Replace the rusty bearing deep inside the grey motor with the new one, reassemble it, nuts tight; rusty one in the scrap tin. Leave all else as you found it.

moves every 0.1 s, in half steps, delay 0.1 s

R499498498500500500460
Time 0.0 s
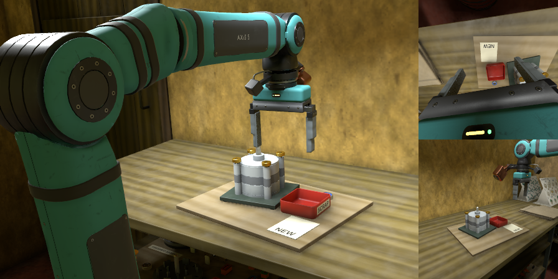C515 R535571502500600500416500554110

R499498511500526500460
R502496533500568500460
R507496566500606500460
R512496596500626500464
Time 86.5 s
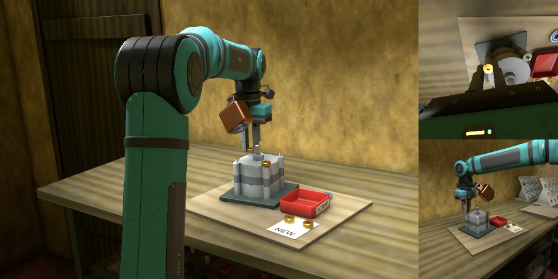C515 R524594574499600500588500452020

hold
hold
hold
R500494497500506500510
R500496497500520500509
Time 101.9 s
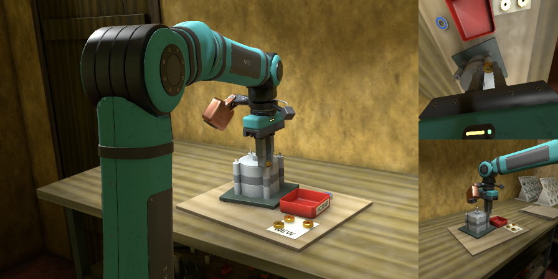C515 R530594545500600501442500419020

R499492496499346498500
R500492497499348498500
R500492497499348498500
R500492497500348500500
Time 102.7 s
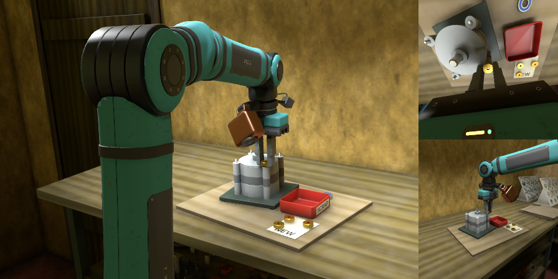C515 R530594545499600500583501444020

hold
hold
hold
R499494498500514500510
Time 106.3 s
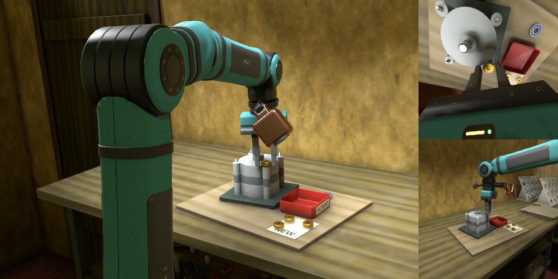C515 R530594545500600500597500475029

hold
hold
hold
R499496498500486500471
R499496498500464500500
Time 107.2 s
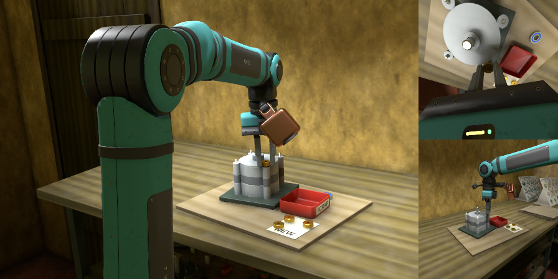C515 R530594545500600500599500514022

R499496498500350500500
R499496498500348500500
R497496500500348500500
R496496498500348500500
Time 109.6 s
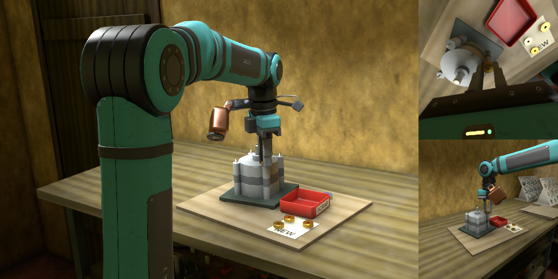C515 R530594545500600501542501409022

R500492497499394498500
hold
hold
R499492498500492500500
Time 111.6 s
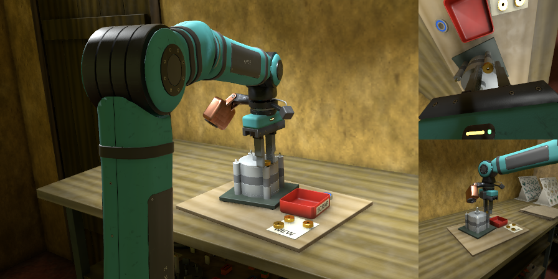C515 R530594545500600500424500435030

R499496498500652500500
R499498498500652500500
R499498498500652500500
R500498497502652499500
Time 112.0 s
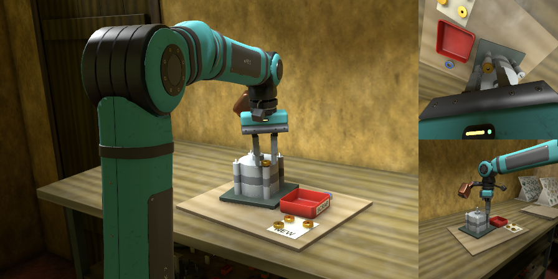C515 R530594545500600500403500523030

R500498497502652499500
R499498498502652499500
R499498498500650500500
R499498498500650500500
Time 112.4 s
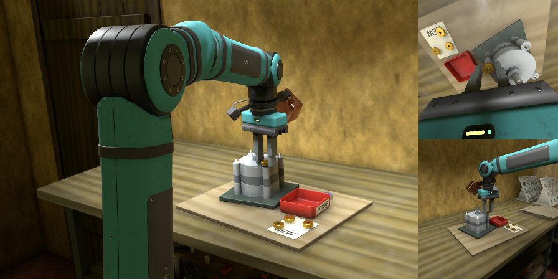C515 R530594545500600500444500583030

R499498498500650500500
R500498497500652500500
R499498498500652500500
R500498497500652500500
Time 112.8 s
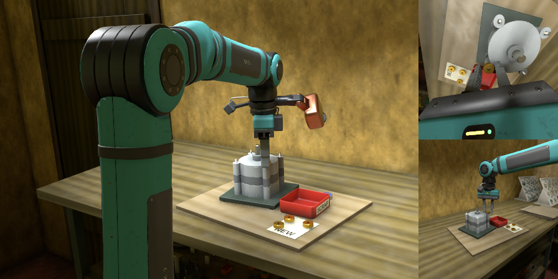C515 R530594545500600501533499594030

R500498500498652501500
R500498500498652501500
R500498500498652501500
R499498498498650501500
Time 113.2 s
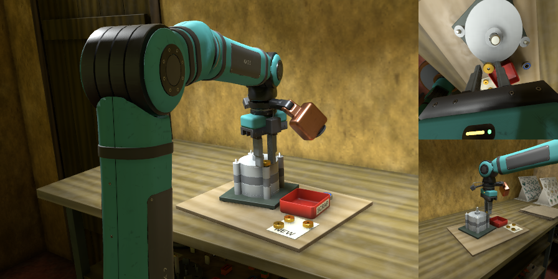C515 R530594545500600501592500538030

R500496497500642500500
R500496497500604500500
R500496497500560500500
R499498498
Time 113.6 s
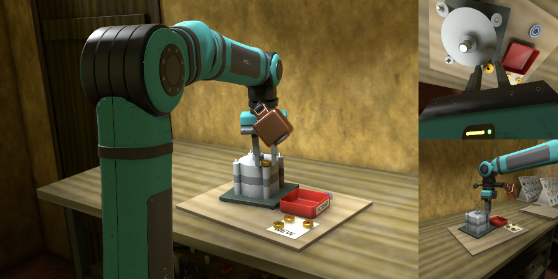C515 R530594545500600501597500476030

hold
hold
hold
R500498497500484500470
R500498497500464500500
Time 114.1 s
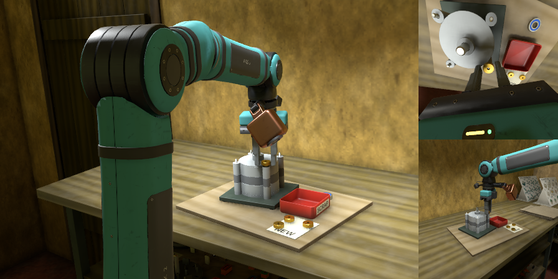C515 R530594545500600500596500472030

R500496497500426500500
R499496498500392500500
R499496498500366500500
R499496498500354500500
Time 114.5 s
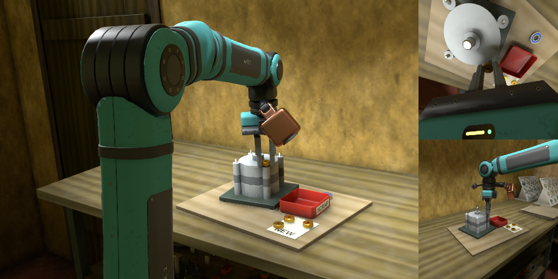C515 R530594545500600500599500514020

R499496498500350500500
R499496498500350500500
R499496498500348500500
R497496497500348500500
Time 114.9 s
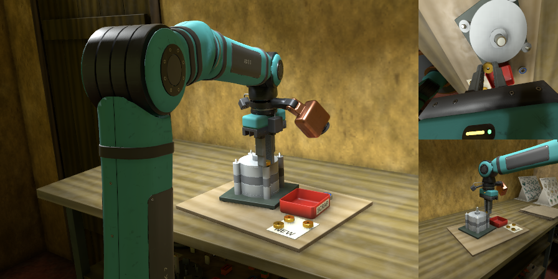C515 R530594545500600500557500582020

R497496497500348500500
R497494497500348500500
R497494497500348500500
R497494497500348500500
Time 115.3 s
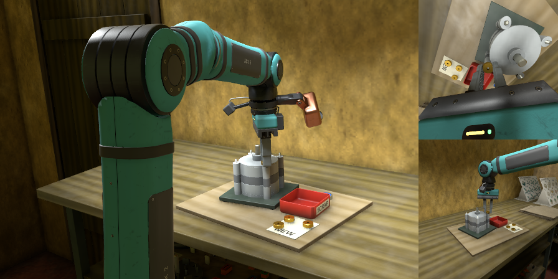C515 R530594545500600500477500597020

R497494497500350500500
R497494497501350502500
R497494497501348502500
R497494497500348500500
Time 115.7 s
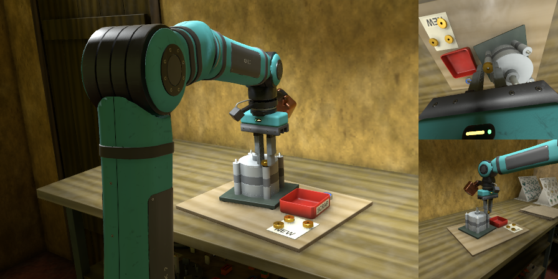C515 R530594545500600500418500557020

R499494496500348500500
R499494496500348500500
R499494496500348500500
R499492496498348501500
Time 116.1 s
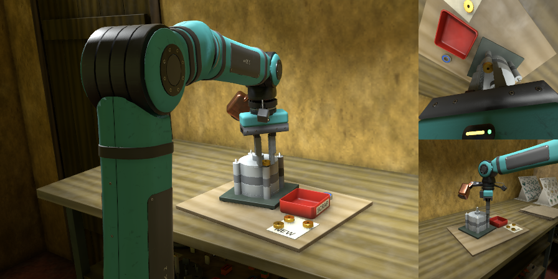C515 R530594545500600500406501467020

R499492496498350501500
R499492496500350500500
R499492496500350500500
R500492497500348500500
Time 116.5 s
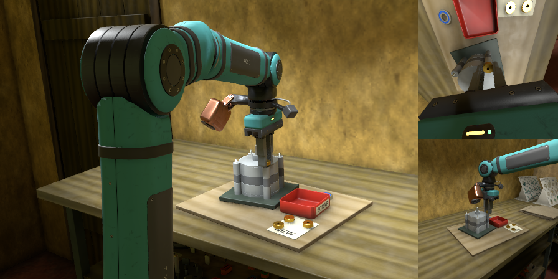C515 R530594545500600501451501413020

R500492497499348498500
R500492497499348498500
R500492497499348498500
R500492497499356498500
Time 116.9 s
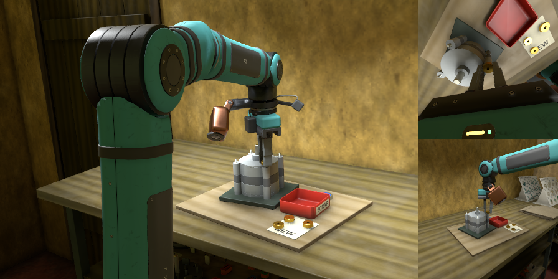C515 R530594545500600501532501405020

R500492497499394498500
hold
hold
hold
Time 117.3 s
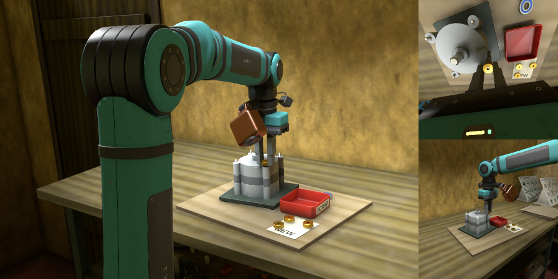C515 R530594545500600500583500445020

hold
hold
R499494498500508500510
R499496498500520500509
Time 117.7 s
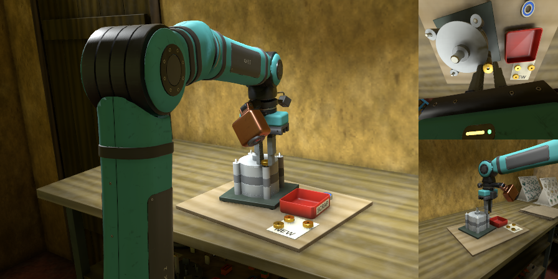C515 R530594545500600500584500446020

R499498498500556500500
R502502499500594500500
R502500499500622500500
R500500497500634500500
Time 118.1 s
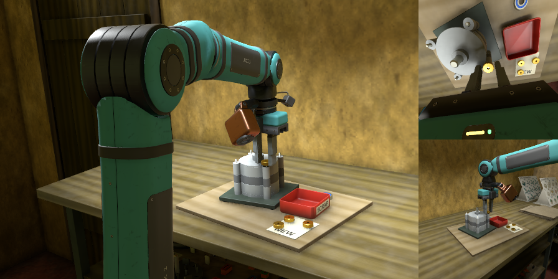C515 R530593545500600500562500422029

R499498498500638500500
R499498498500640500500
R499498498500640500500
R500498497500640500500
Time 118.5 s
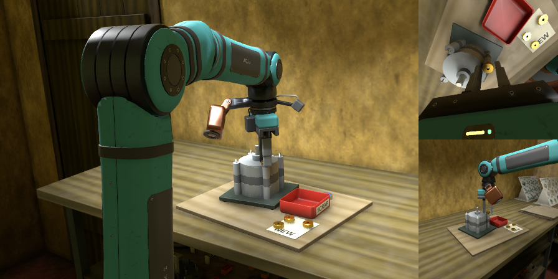C515 R530593545500600500491500400029

R500498497503640500500
R500498497503640500500
R500498497502640499500
R499498498500640500500
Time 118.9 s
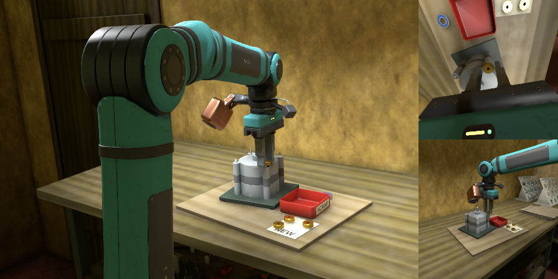C515 R530594545500600500424500435029

R499498498500640500500
R499498498500640500500
R500496497502640499500
R500498497502640499500
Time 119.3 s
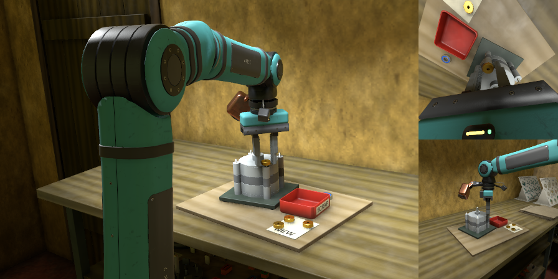C515 R530594545500600500400500507029

R499498498502640499500
R499498498500632500500
R499498498500596500500
R499498498500556500500
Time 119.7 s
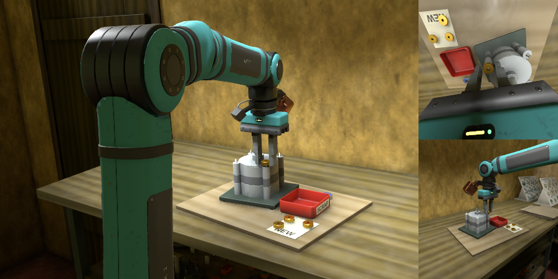C515 R530594545500600500432500573029

hold
hold
hold
hold
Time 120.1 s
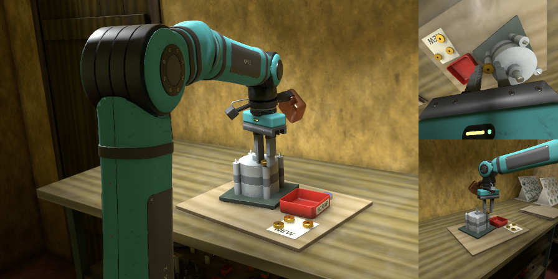C515 R530594545500600500445500583029

R500496497500492500471
R500496497500478500500
R500496497500444500500
R500496497500408500500
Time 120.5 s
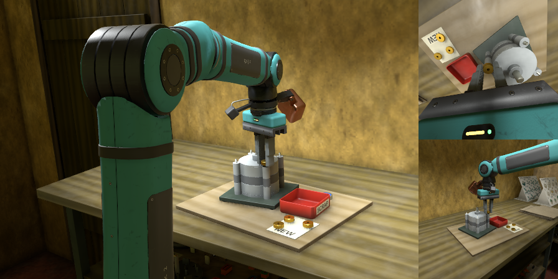C515 R530594545500600500439500580022

R500496497500380500500
R499496498500368500500
R499494498500364500500
R499494498500364500500
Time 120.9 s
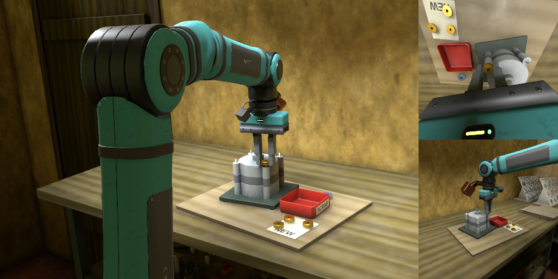C515 R530594545500600500404500528022

R499494498500364500500
R499494498500364500500
R499494498500362500500
R499492498500362500500
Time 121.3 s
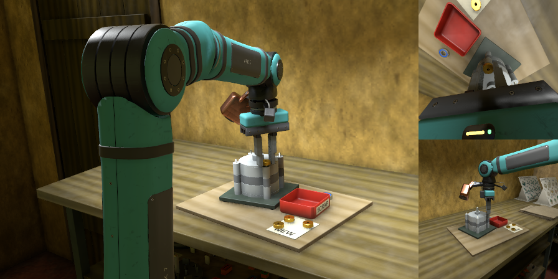C515 R530594545500600500411500455022

R499492498500362500500
R499492498500364500500
R499492498500364500500
R497492497500362500500
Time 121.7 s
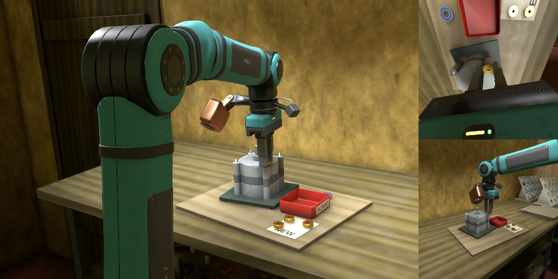C515 R530594545500600500466500406022

R497490497500362500500
R497490497500370500500
R497490497500406500500
R497490497500446500500
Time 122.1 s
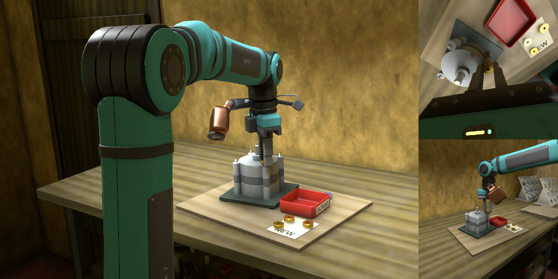C515 R530594545500600500538500408022

hold
hold
R497490497501498502500
hold
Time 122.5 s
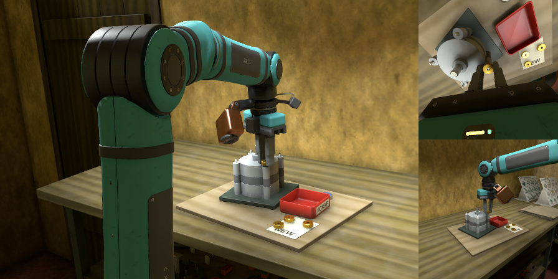C515 R530594545501600500552500415022

hold
R497490497501494502500
R497490497501480502500
R497490497500444500500
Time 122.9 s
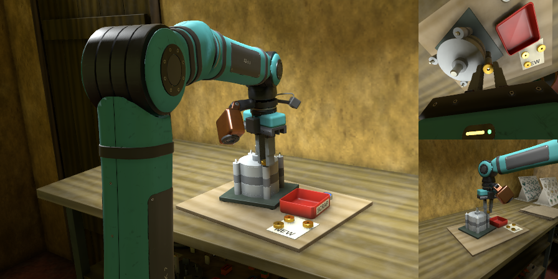C515 R530593545500600500556500417022

R497492497500416500500
R497498497498424501500
R497498497498452501500
hold
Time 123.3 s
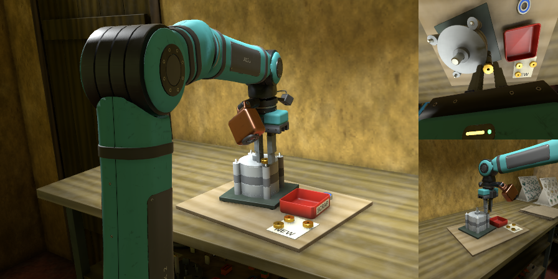C515 R530593545500600500583500444022

hold
hold
hold
R501484489500514500500
R503470479500530500500
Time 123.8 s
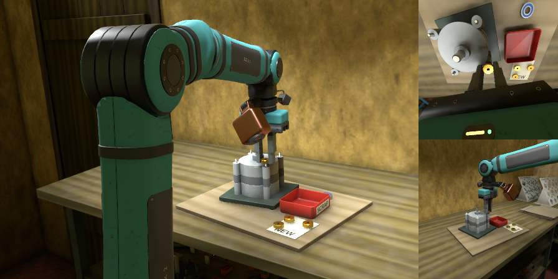C515 R530593545500600500585500447022

R509464455500564500500
R513468436498594501500
R518482423500618500500
R520492416500626500500
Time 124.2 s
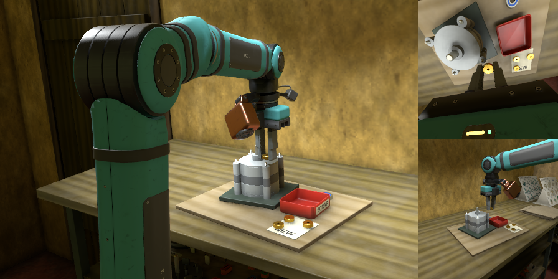C515 R531588540500600500567500426022

R519498415500630500500
R520504414500630500500
R519510415500632500500
R519514415500632500500
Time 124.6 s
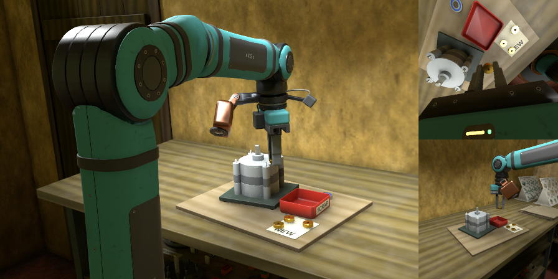C515 R535588525500600500493500400022

R518522418500632500500
R518528420500632500500
R517538425500630500500
R515544429500630500500
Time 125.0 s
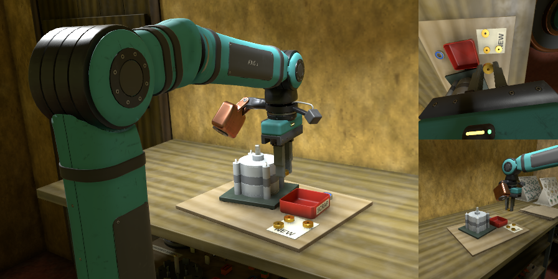C515 R538592513500600500428500430022

R513554439500632500500
R511562445502632499500
R507570457499632498500
R507576465499630498500
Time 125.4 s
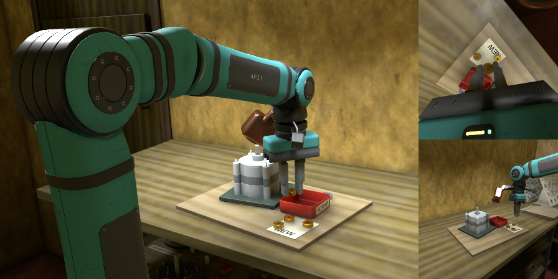C515 R540601503499600500400499495022

R503576476499628498500
R502572485500618500500
R501558489502584499500
R500544494502548499500
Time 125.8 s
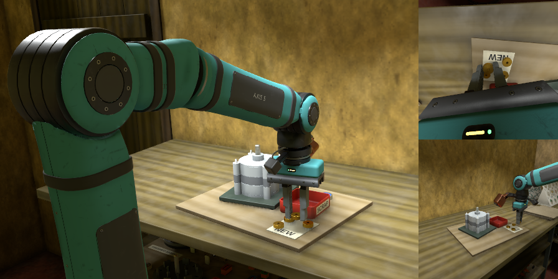C515 R541613499499600500420499560022

R499530496
R499520498
hold
hold
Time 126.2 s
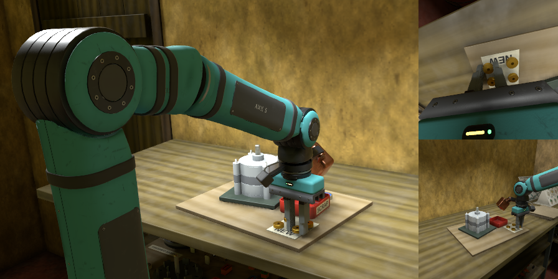C515 R541618499500600500429500570022

hold
R499500498500500500510
R499500498500500500509
R499496498
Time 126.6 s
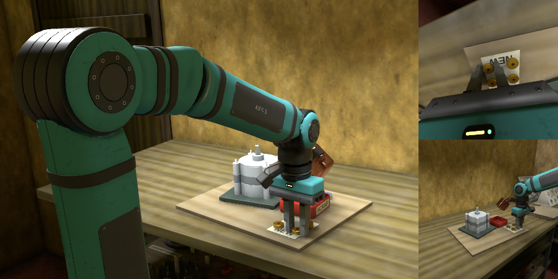C515 R541619499500600500429500570031

R500478500
R498452501500500500513
R498420507500498500500
R493392514500494500500
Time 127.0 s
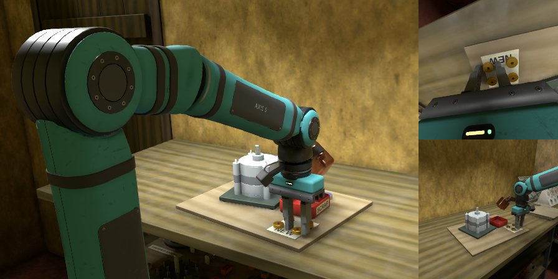C515 R541615499500600500429500570043

R492376531500492500500
R488370547500490500500
R483378568500490500500
R477390589500490500500
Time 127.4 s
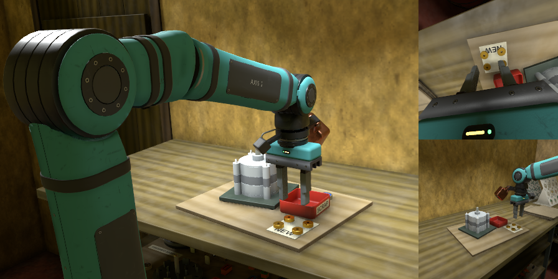C515 R540599503500600500427500568044

R473408606500490500500
R470426621500490500500
R468444631500490500500
R465460637500490500500
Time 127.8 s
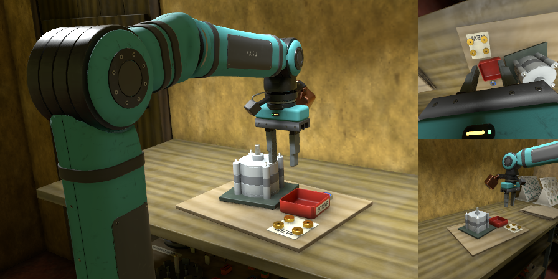C515 R536582521500600500422500563044

R463476641501490502500
R463486641501490502500
R467498632501490502500
R470506621500490500500
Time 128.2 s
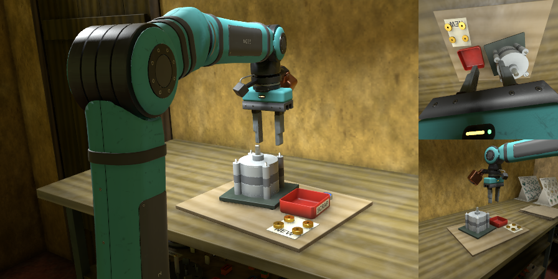C515 R531578544500600500419500559044

R477514592500490500500
R484518564500492500500
R489516533501494502500
R496512514
